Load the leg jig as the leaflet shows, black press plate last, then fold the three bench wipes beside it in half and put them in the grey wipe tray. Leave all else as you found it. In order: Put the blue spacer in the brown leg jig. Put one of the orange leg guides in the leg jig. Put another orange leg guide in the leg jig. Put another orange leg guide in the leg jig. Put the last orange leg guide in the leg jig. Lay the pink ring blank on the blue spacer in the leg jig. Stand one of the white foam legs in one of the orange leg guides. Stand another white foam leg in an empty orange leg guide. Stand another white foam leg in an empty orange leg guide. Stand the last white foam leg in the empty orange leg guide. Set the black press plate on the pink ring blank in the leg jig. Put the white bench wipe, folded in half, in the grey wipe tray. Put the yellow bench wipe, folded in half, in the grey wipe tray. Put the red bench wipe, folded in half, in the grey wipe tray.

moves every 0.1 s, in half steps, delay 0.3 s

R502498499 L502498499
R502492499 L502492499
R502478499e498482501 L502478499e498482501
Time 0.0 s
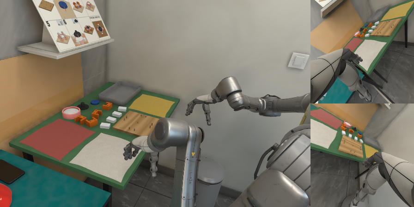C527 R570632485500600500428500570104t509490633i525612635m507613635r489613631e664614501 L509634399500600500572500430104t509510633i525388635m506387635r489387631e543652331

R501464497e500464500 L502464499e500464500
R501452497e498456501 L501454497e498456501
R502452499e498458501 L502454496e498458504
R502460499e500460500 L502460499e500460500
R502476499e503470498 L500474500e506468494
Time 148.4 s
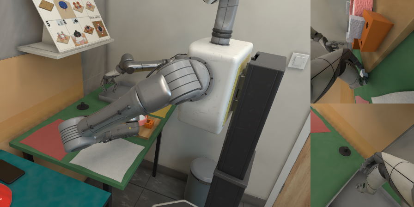C527 R442649579500600499400500508040t514523634i526579635m506579635r489543572e556592579 L456667504429571504494501400010t516468634i516431636m507453574r489456566e452610401

Lt500490497m500500497r500499497
L501488497t500490498m500500497r500499498
L501470497t500490498m500499498
L502448499t500494498i501508498r500498499e482472505
L504434499499500498500t500496499i501504499m499500500r500499500e477464508
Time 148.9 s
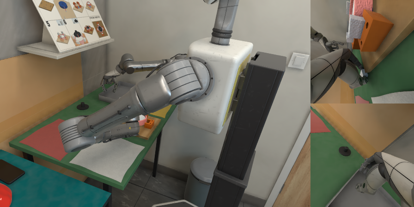C527 R442649579500600499400500508040t514523634i526579635m506579635r489543572e556592579 L456667504429571504494500400009t516467634i517432635m507452570r489455562e452610401

L512432500498502489500t500496499m499500502r500500502e476462506
L523444502495504477500t500495499m500501503
L531458504495504470500t500493499i500506499m500500502
L534468504495504470500t500492498i500508498
L534474504495504470500t500494498i500507498m500499499r500500499
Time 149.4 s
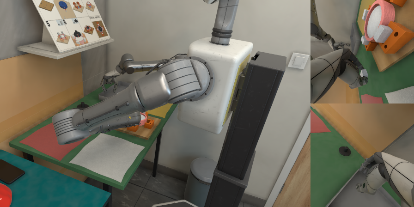C527 R442649579500600499400500508040t514523634i526579635m506579635r489543572e556592579 L458653504434575504493500400010t515468634i517433635m507452569r489454562e447603401

L534476504495504467500t500493498i501508498
L533476503495506467500t500494498i501507498
L533476503495506467500t500492498i501508498
L534478504495504467500t500491498i501509498m500500499
L532478505494504468500t500490498i501510498r500499499e486468507
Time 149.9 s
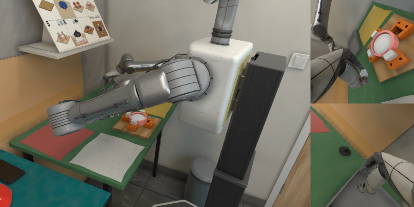C527 R442649579500600499400500508040t514523634i526579635m506579635r489543572e556592579 L468646505458591502488497401010t515468634i516433635m507452570r489454562e443597403

L531478504494506468500t501489497i502511497m500500499
L531480504495506467500t500489497m500500499
L531484504495504467500t500489497
L532488505495504467500t500489497
L532494505495506467500t500489497
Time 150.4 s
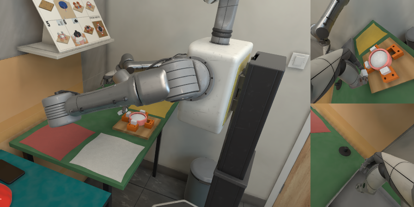C527 R442649579500600499400500508040t514523634i526579635m506579635r489543572e556592579 L478641507487599498482496402009t516468634i517433636m507452568r489453561e440589404

L532498505495506467500t500489497
L534502504495504467500t500490497
L533504503496504469500t500490497
L533504503496506469500t500492498i501508497
L531504504494506468500t500493499i501507498
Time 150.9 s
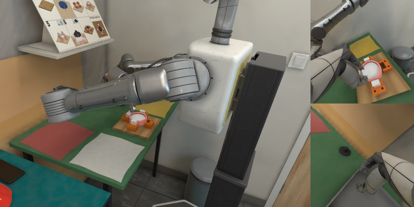C527 R442649579500600499400500508040t514523634i526579635m506579635r489543572e556592579 L488639509517598493476498403008t516467634i517434636m507452568r489453561e439586406

L532504505494504468500t500491498i501508498
L534506504495504467500t500490497i501509497
L534506504496504469500t500494498i501506498
L532506505495504470500t500496499i500504499m500500501r500501501
L531506504495504470500t500496499m500500502r500501502
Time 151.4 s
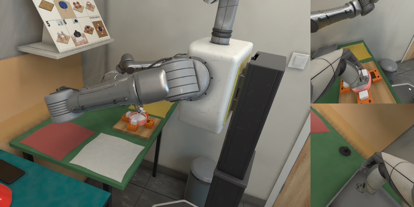C527 R442649579500600500400500508040t514523634i526579635m506579635r489543572e556592579 L498641510545589487472500404009t516467634i517433636m507452568r489453561e440588409

L527508501497504473500t500496499m500501503
L520512501497504481500t500496499r500501502
L512520500498502489500t500496499m500500502
L506518498
L503508498
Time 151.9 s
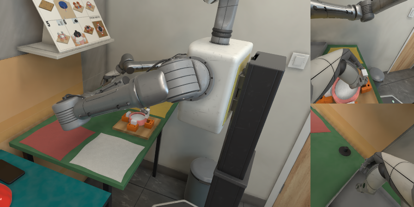C527 R442649579500600499400500508040t514523634i526579635m506579635r489543572e556592579 L507642511566573481468504405010t516468634i516432636m507452570r489454563e444596412

hold
hold
hold
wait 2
L501500497
L501502497
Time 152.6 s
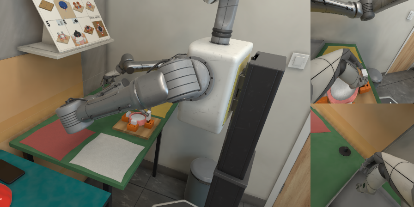C527 R442649579500600499400500508040t514523634i526579635m506579635r489543572e556592579 L508645512568571481468505405010t515469634i516432636m507452571r489455564e447599413

L501506497
L501508497
L501508497
L502508499
L503508498e502502506
L502510496e501502504
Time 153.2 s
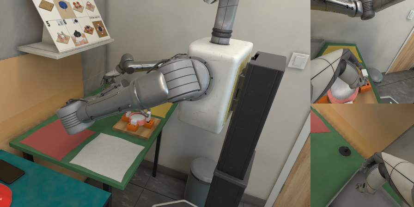C527 R442649579500600499400500508040t514523634i526579635m506579635r489543572e556592579 L508647512568571480468505405010t515469634i516432636m507452571r489455564e447600413

L501510497t500495499m500500501
L501508497
L501508497t500495499
L501508497t500495499
L501508497t500495499
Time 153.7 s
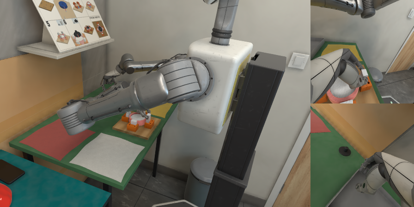C527 R442649579500600499400500508040t514523634i526579635m506579635r489543572e556592579 L508650512568571480468505405010t515469634i516432636m507452572r489455564e448601413

L501510497t500495499
L501510497t500495499
L501508497t500495499
L501508497t500494499
L501508497t500494499
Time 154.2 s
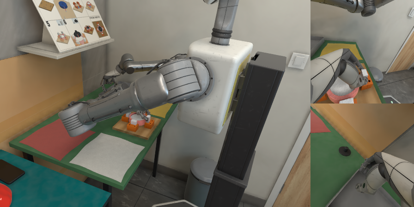C527 R442649579500600499400500508040t514523634i526579635m506579635r489543572e556592579 L508653512568571480468505405011t515469634i516432636m507452572r489455564e449603413

L502508499t500495499
L503506498t500495499
L502502496t499495499
Lt499494498i501507498
L502498499t499493498i501509497m500500499r500499499
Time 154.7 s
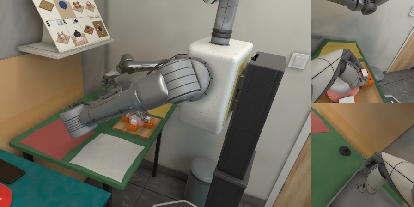C527 R442649579500600499400500508040t514523634i526579635m506579635r489543572e556592579 L508655512568571480468505405011t515469634i516432636m507452572r489455564e450604414

Lt499493498m500500498r500499498
Lt499492498i501508498m500499497
Lt500491498
Lt500491498
Lt499492498r500500499
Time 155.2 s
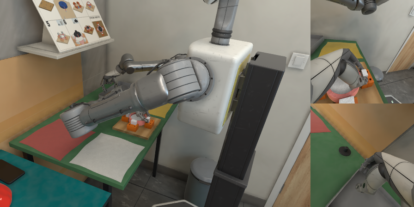C527 R442649579500600499400500508040t514523634i526579635m506579635r489543572e556592579 L508656512568571480468504405010t515469634i517433635m507452571r489454562e450604414

Lt500495499i501505499
Lt500499500i500501500r500500501
Lt500501500i500499500r500500501
Lt500501500
Lt500501500
Lt500502500i500500499
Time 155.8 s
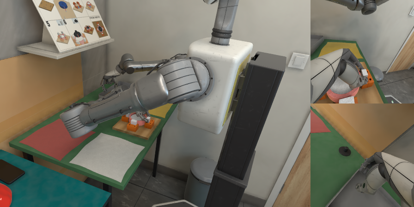C527 R442649579500600499400500508040t514523634i526579635m506579635r489543572e556592579 L508656512568571481468505405010t515468634i517432636m507451569r489454561e450604414

Lt499505500i500497500
Lt499509500i500491500m500500502r500501504
Lt499510500i500491500m500503505r500501506
Lt499509500i500495499m499500506r500502507
Lt499508501i500499500m499500507r500501505
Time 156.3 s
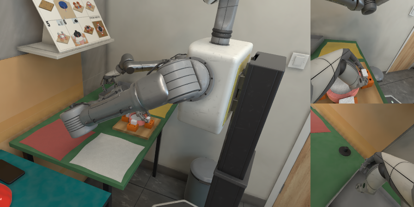C527 R442649579500600499400500508040t514523634i526579635m506579635r489543572e556592579 L508655512568571480468504405016t515472634i516429636m507451569r489454562e450604414

Lt500503500i500501500m500500506
Lt501497500m500500502
Lt501494500m500500502r500500501
hold
hold
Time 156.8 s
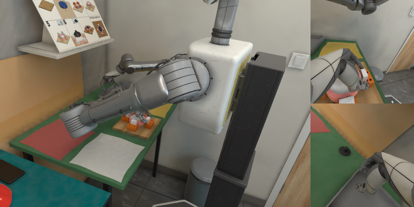C527 R442649579500600499400500508040t514523634i526579635m506579635r489543572e556592579 L508656512568571480468504405029t513482634i516421635m507453578r489456570e450604414

Lm500500501
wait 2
R496498493t500501501i500498500m500498500 L501478497
R491498489t500502500m500499500 L499456496
R486498485t501510499i499495499m500495499r500500498 L493440490499496503500
R482498483t500501500i500499500m501500500r501500500 L486436478498490504500
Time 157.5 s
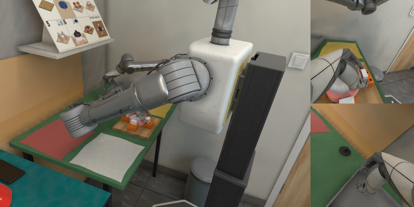C527 R442649579500600499400500508040t514523634i526579635m506579635r489543572e556592579 L508656512568571481468505405023t514476634i516422635m507453580r489456571e450604414

R480498480t500507499i500497499m500497499r500500499 L475452461494482509500
R479500478t499496501i501501501m500501501r500500501 L464474449492474513500
R477500479 L458488444492472513500
R477498479 L458494444493472514500
R478500481i500501500 L460494442493472514500
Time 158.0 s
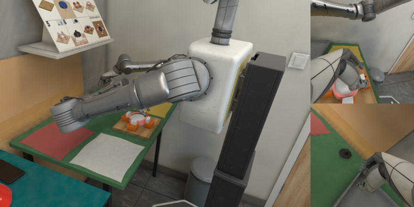C527 R438649575500600499400500508032t515528634i525575635m507576635r490543571e551593577 L505642508566573484475501403023t514476634i516422635m507453580r489456571e443595407

R478500481 L461494444492472513500
R478498481 L461496444493470514500
R477498479 L461496444491470515500
R478500481 L461496444491472515500
R478500481 L459496445493472514500
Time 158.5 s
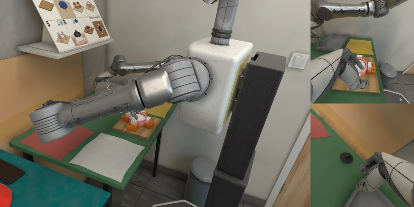C527 R431650571500600499400500508035t514525634i526577636m507577635r489544571e545594574 L492640494558581495503492400023t514476634i516422635m507453580r489456571e440590385

R478500481 L459496445492472513500
R478498481 L461496447490472514500
R478500481 L461498447491472515500
R479500483 L461500444491472515500e515490454
R480500480 L461504444491472515500e515490454
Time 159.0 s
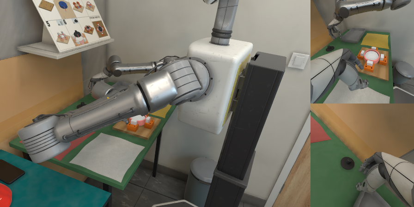C527 R424650566500600499400500508036t514525634i526577636m507577635r489544571e538595569 L480639479547588504532487406023t514476634i516422635m507453580r489456571e444590366

R479500483 L463510443489472517500
R478500481 L462514441489472517500
R479500483 L462516441491472515500
R481502482 L464518442490472514500
R479504483 L463518443490470514500
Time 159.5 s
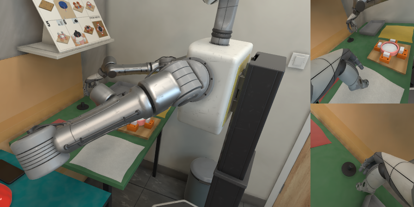C527 R418651561500600499400500508036t514525634i526577636m507577635r489544571e532595565 L468640464532594508558487420023t514476634i516422635m507453580r489456571e449588352

R479508483 L463518443491470515500
R482510483 L462518441489472517500e520500472
R482510483 L462518441489472517500e518498476
R481510486 L463518443489472517500e517502479
R485510488 L467518450490474514500e515506486
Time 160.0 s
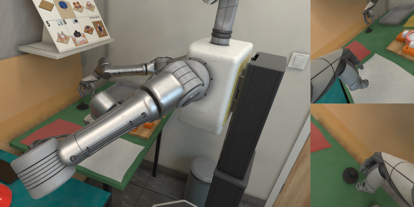C527 R411653556500600499400500508036t514525634i526577636m507577635r489544571e525595559 L457645448517598507579491440023t514476634i516422635m507453580r489456571e456589341

R491510489 L473514458493478512500
R493508493 L480510470494484509500
R496504493 L489508479494488506500
L495504489
R502498499
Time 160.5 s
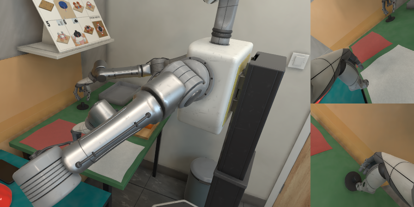C527 R406656552500600499400500508036t514525634i526577636m507577635r489544571e520595553 L446649434503600503592498462023t514476634i516422635m507453580r489456571e461589334

hold
hold
hold
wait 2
R507498503 L503498505
hold
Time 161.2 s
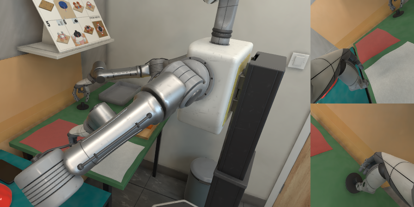C527 R405657551500600500400500508036t514525634i526577636m507577635r489544571e519595552 L444650431501600500594500467023t514476634i516422635m507453580r489456571e462590333

R504498502
hold
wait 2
R503502501
R503506501
R504508499
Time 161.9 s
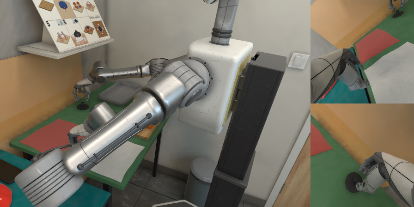C527 R405657552500600500400500508036t514525634i526577636m507577635r489544571e519595552 L444650431501600500594500467023t514476634i516422635m507453580r489456571e462590334

R504508499
R503510501
R503510501
R503508501
R503508501
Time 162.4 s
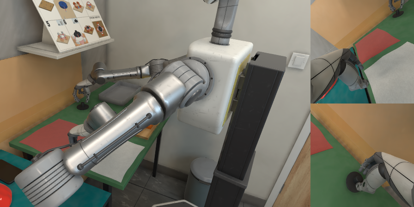C527 R406659551500600500400500508036t514525634i526577636m507577635r489544571e519596551 L444650431501600500594500467023t514476634i516422635m507453580r489456571e462590334

R504508499
R504508499
R503508501
R503508501
R503504501
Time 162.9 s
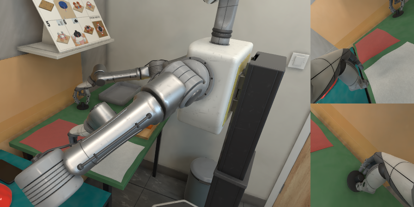C527 R405662552500600500400500508036t514525634i526577636m507577635r489544571e518597550 L444650431501600500594500467023t514476634i516422635m507453580r489456571e462590334

hold
hold
Rt500503500i500497500m500498500
Rt501506500i500494500m500495500
Rt501506500m500495500
Rt501505500i500494500m500495500
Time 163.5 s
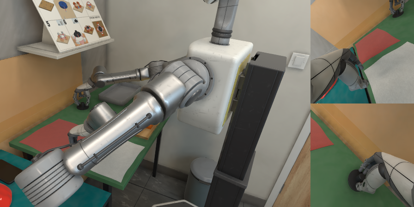C527 R405664552500600500400500508036t514525634i526577636m507577635r489544571e518598549 L444650431501600500594500467023t514476634i516422635m507453580r489456571e462590334

Rt501504500i500494500m500495500
Rt501504500i500494500m500495500
Rt501505500i500494500m500495500
Rt500500499i500498500m500495500
Rm500494500
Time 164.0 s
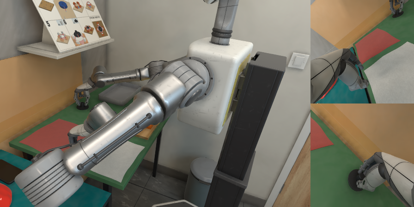C527 R405664552500600500400500508019t516532635i526567636m507569636r489544571e518598549 L444650431501600500594500467023t514476634i516422635m507453580r489456571e462590334

Rt501507499i499495499m500498499
Rt502516497i498493498m500497498r500500497
Rt502519495i498492497m500496497
Rt502517495i498491497r500500497
Rt502516495i498489497m500493497r500500497
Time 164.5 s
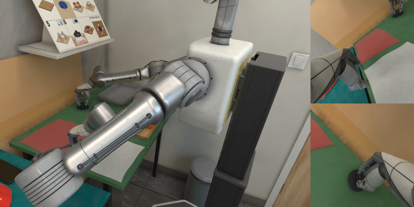C527 R405664552500600500400500508015t516533635i526564636m507564636r489544571e518598549 L444650431501600500594500467023t514476634i516422635m507453580r489456571e462590334

Rt501516495r500500497
Rt501517495i498488496r500500497
Rt501517495m499493497r500501497
Rt501517495i498489496r500501497
Rt502517494r500501497
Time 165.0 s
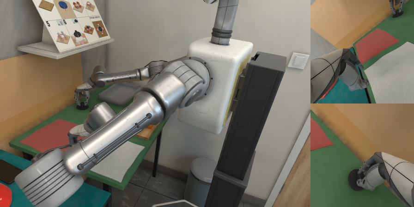C527 R405664552500600500400500508014t516535635i526565636m507565635r489544566e518598549 L444650431501600500594500467023t514476634i516422635m507453580r489456571e462590334

R504494499t502518494i498489496m500493497r500501497
R504480499t502518494
R506466498t502519494i498488496r500501499
R519456492t502519494r500501499e514488529
R536456486t502519494i497488496
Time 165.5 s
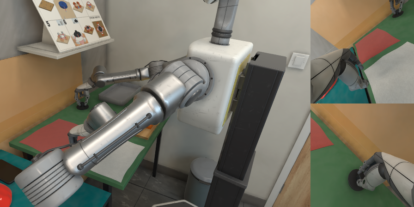C527 R406663552500600500400500508013t516535634i526565636m507564635r489545561e518598549 L444650431501600500594500467023t514476634i516422635m507453580r489456571e462590334

R557468482t502520493i497487495m499492496
R570480476t502521493
R577488471t502521493
R577490469t502521493
R576490470t502521493m500493497
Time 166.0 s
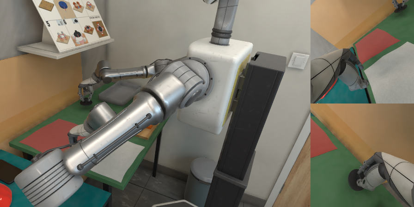C527 R414654548499600500400499508013t516535634i527564636m506564635r489546560e526598558 L444650431501600501594500467023t514476634i516422635m507453580r489456571e462590334

R574488471t502521492
R574484471t502521492e548506526
R574480471t502521493
R574476471t502521493i496486495
R574474471t502521493
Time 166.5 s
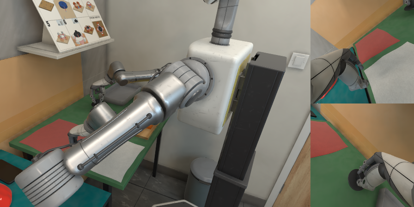C527 R432651541499600500400499508012t516535634i527564636m506563635r489546560e543604566 L444650431501600500594499467023t514476634i516422635m507453580r489456571e462590334

R574478471t502521493
R574480471t502521493
R574486471t502521493
R577494471t501521493
R577498471t501521493e544504509
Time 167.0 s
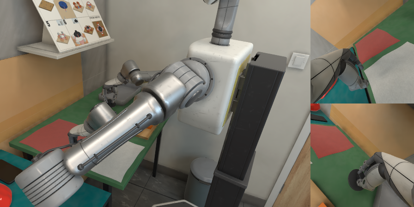C527 R453644532499600500400499508013t516535634i526565636m506563635r489546560e556605572 L444650431501600500594500467023t514476634i516422635m507453580r489456571e462590334

R577500471t501521493m500493498
R576500470t501521493
R577500471t501521493
R578500470t501521493
R577502471t501521493
